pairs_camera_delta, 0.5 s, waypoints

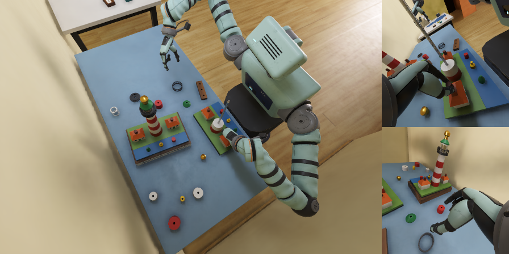R -85 -292 791, 28 62 73, -66 68 -32, 40, tips 13 3 105, 13 75 106, 5 37 62. L 170 42 772, 13 20 97, 73 65 -23, 3, tips 13 -28 105, 13 -48 106, 5 -38 53. Base. Camera 819, 5 -39 -92

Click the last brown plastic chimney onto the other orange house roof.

R: position x=+0 y=+0 z=+0 rotation rx=+0.1 ry=-0.1 rz=+0.3 grip=+1 thumb thumb_x=+0 thumb_y=+0 thumb_z=+0 index index_x=+0 index_y=+0 index_z=+0 middle middle_x=+0 middle_y=+0 middle_z=+0 | L: position x=+0 y=+3 z=+8 rotation rx=+0.2 ry=+0.0 rz=+0.0 grip=-3 thumb thumb_x=+1 thumb_y=-11 thumb_z=-4 index index_x=+2 index_y=+12 index_z=-5 middle middle_x=+0 middle_y=+0 middle_z=+0 | base forward=+0 left=+0 turn_left=+0.0
